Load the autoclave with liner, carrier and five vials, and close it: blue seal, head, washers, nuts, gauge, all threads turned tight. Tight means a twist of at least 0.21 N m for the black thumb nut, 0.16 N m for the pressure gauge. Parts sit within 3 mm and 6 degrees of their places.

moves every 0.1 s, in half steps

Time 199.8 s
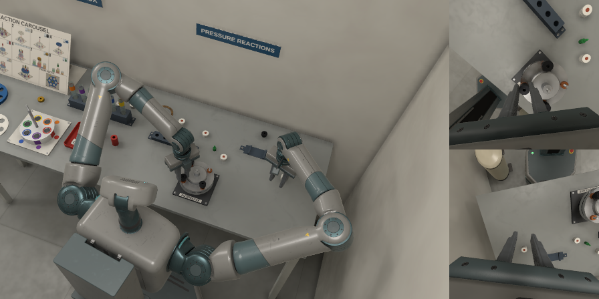C556 R576859457500600501422500563036e601788375 L483880472500600500589500546027e416780511

L502502498500648500500e500550527
L502502498500648500500
L501502496500650500500
L501502496498650500500e500548520
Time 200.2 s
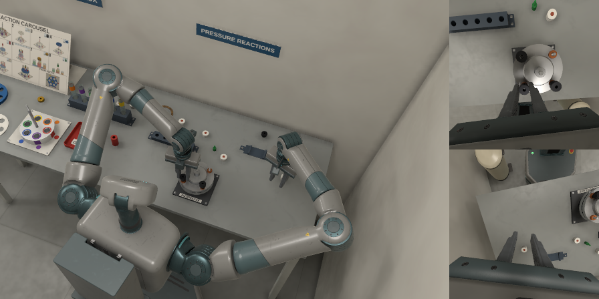C556 R576859457500600501422500563036e601788375 L484880472500600501593500463027e415787515

L499502496498650500500
L499502496500648500500
L499502494500648500500
L497502495500648500500e503542514
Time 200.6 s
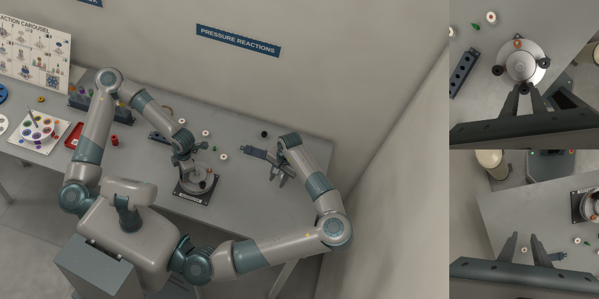C556 R576859457500600501422500563036e601788375 L484880471500600500533500406027e416794518

L497502495500650500500
L495502495500650500500
L495502497500650500500e501540512
L495502497500648500500
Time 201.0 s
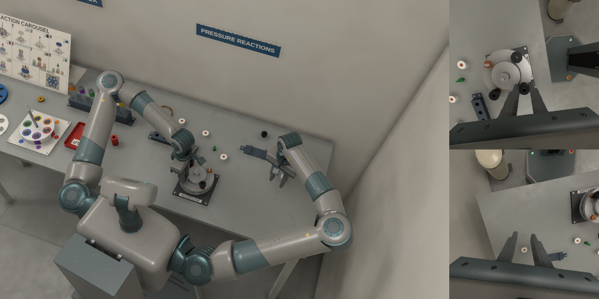C556 R576859457500600501422500563036e601788375 L484880471501600500450500413027e416800520

L493502497500648500500
L494502499500648500500e504536507
L494502499500648500500
L494502499500650500500
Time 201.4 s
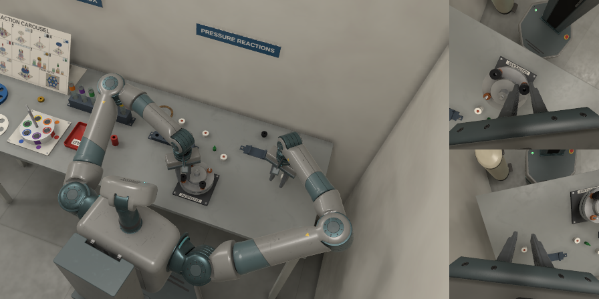C556 R576859457500600501422500563036e601788375 L484880470500600500402500480027e416805521

L494502501500650500500e500536508
L494502501500650500500
L496502501500648500500
L497502503500648500500e501532506
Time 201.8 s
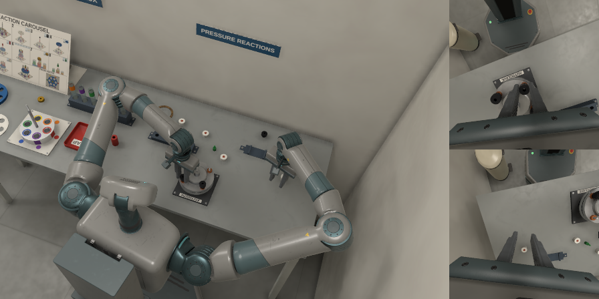C556 R576859457500600501422500563036e601788375 L483880470500600500421500561027e416811522

L497502503500648500500
L497502503500650500500
L498502502500650500500e499532506
L498502502500628500500
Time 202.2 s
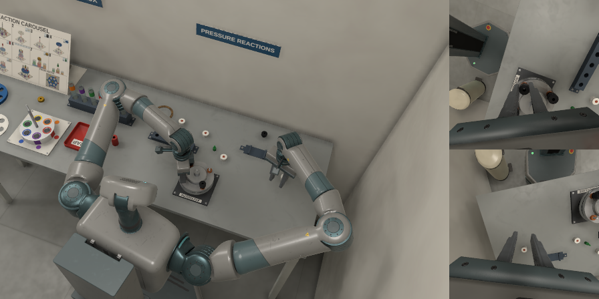C556 R576859457500600501422500563036e601788375 L483880471500600500495500600027e416815523

L498502500500582500500
hold
hold
L500502498500504500500
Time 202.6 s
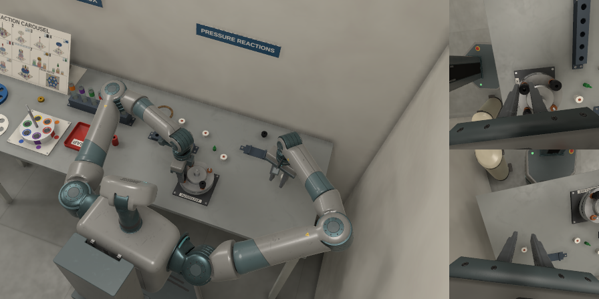C556 R576859457500600501422500563036e601788375 L483880471500600500530500595027e416817523

hold
hold
L500502498500454500510
L502502498500406500500
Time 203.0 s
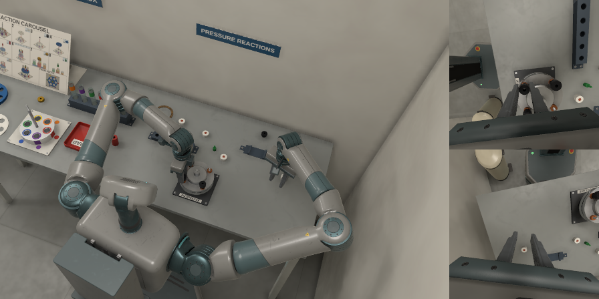C556 R576859457500600501422500563036e601788375 L483881471500600500526500597037e417817523

L502500498500370500500e499478496
L502498498500360500500
L500498498502356500500
L498498500502356500500
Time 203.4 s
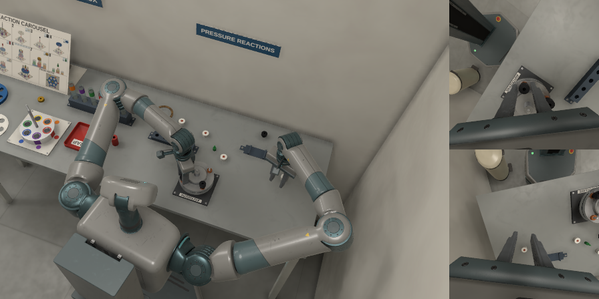C556 R576859457500600501422500563036e601788375 L484881471499600500451500587037e417813523

L498498500502356500500e495474497
L498498500500356500500
L498498498500354498500
L498500498500354500500e495472495
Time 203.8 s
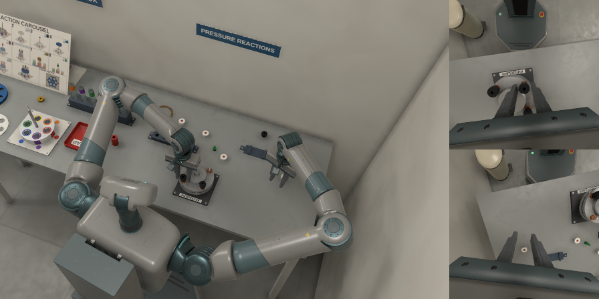C556 R576859457500600501422500563036e601788375 L484881471500600500405500532037e416809522

L498498498500356500500
L498498498500356500500
L498498498502356500500
L498500498500356500500e498468492
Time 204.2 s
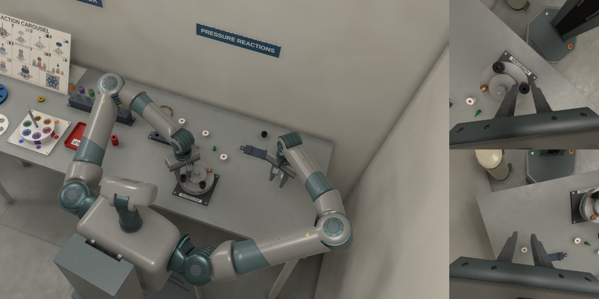C556 R576859457500600501422500563036e601788375 L484881471500600500419500442037e415804521

L498498498500356500500
L498498500500356500500
L498498500500354500500
L498498500500352500500e500470490
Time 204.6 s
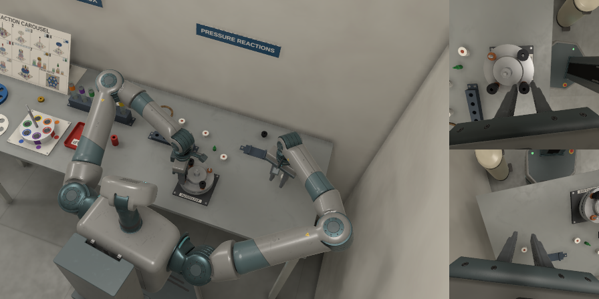C556 R576859457500600501422500563036e601788375 L484881471500600500489500401037e415798519

L498498498500350500500
L498498498500348500500
L496498499500348500500e500460484
L496498499500348500500
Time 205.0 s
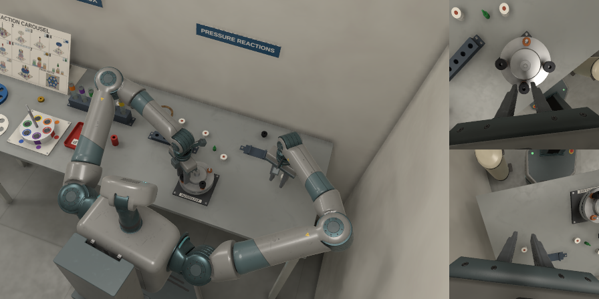C556 R576859457500600501422500563036e601788375 L484881471500600500569500428037e416792517

L498498498502348500500
L498498498502348500500
L498498498500348500500e504460481
L498498500500348498500
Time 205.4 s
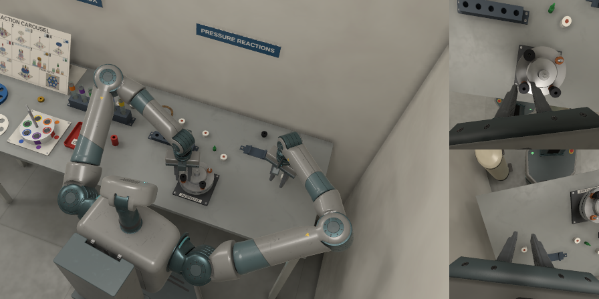C556 R576859457500600501422500563036e601788375 L484881471499600500600501507037e416785513

L498498500500378498500
L498500498500464500500
L498500498500554500473e498518511
L498500498500616500500
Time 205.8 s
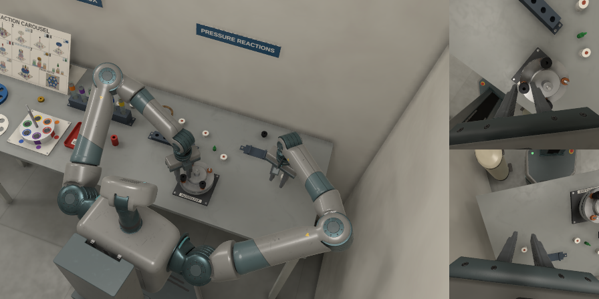C556 R576859457500600501422500563036e601788375 L484881471499600500591500542032e417782512

L498498500500640500500
L498498500500646500500
L498498500500646500500e495544522
L498498500500646500500
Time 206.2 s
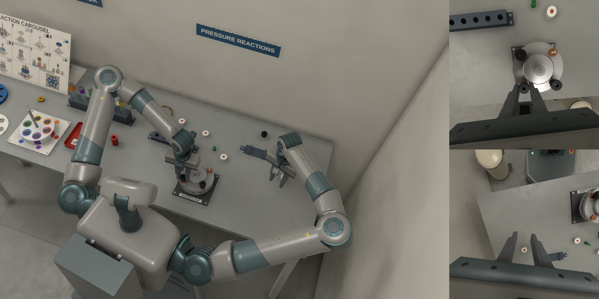C556 R576859457500600501422500563036e601788375 L483881471500600500593500462027e416789515

L498498500500646500500
L498498500500646500500e497540515
L498498500500646500500
L498498500500646500500
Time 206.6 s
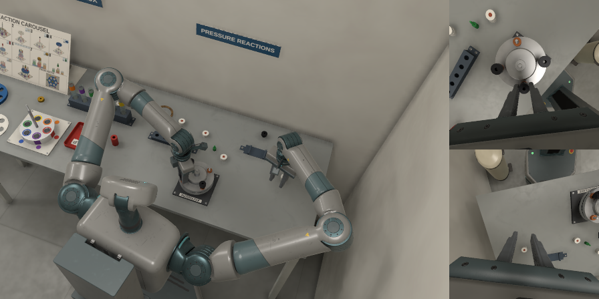C556 R576859457500600501422500563036e601788375 L483881471500600500533500406027e415795518

L498498498500646500500e501536512
L498498498500646500500
L498498498500646500500
L498498498500646500500e502532508
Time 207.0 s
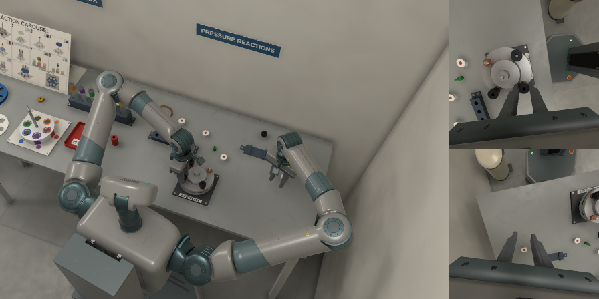C556 R576859457500600501422500563036e601788375 L483881471500600500451500413027e415801520

L498498498500646500500
L498498498500646500500
L498498498500646500500
L498498498500646500500e505530505
